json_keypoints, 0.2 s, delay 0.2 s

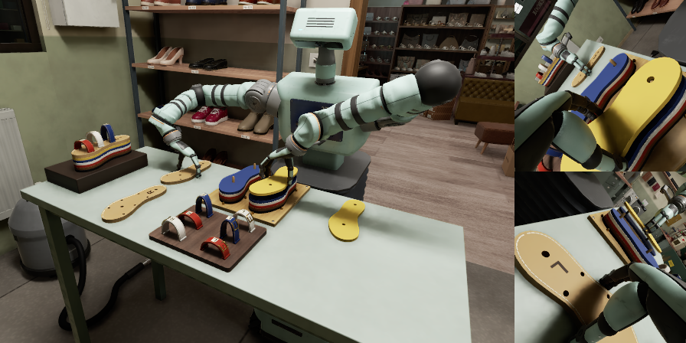R 345 -383 12, 4 1 -100, -2 100 1, 80, tips 13 -7 104, 17 86 105, 3 86 105. L 361 -23 79, 6 0 -100, 1 100 0, 65, tips 13 -1 105, 18 -77 105, 3 -81 105. Base. Camera 1148 336 473, -81 -44 -40, -49 87 3
{"right": {"points": [339.9, -384.5, 131.5, 345.7, -433.1, 11.0, 344.2, -332.9, 12.2], "thumb": [13.1, -6.9, 104.4], "index": [17.5, 85.9, 105.3], "middle": [3.3, 85.8, 105.4]}, "left": {"points": [353.6, -22.9, 198.4, 361.2, 19.2, 78.5, 360.4, -66.1, 78.8], "thumb": [12.5, -1.4, 104.6], "index": [18.0, -77.3, 105.1], "middle": [3.1, -81.3, 105.3]}, "base": [0.0, 0.0, 0.000]}

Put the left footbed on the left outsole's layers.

{"right": {"points": [340.0, -383.9, 130.7, 345.9, -432.9, 10.4, 344.4, -332.7, 11.2], "thumb": [13.1, -7.0, 104.6], "index": [17.4, 85.9, 105.3], "middle": [3.3, 85.9, 105.3]}, "left": {"points": [352.8, -22.5, 183.9, 360.6, 12.1, 64.0, 359.9, -58.4, 64.3], "thumb": [13.4, -15.1, 105.0], "index": [17.7, -70.1, 106.0], "middle": [4.1, -76.3, 105.3]}, "base": [0.0, 0.2, 0.000]}
